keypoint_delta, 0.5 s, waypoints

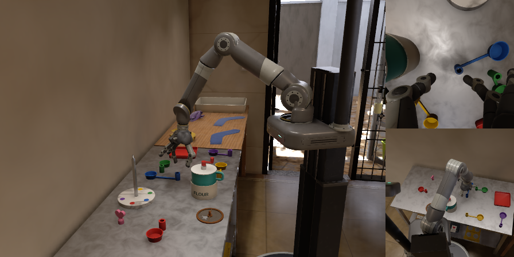R -76 684 1606, -7 100 -6, -77 -1 64, 63, tips 0 -45 176, 30 125 157, 0 42 178, -30 125 157. Base. Camera 802, -1 30 95, 100 2 0

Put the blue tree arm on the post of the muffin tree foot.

R455508422565482629525483576t500500500i500500500m500500500r500500500 B500500500
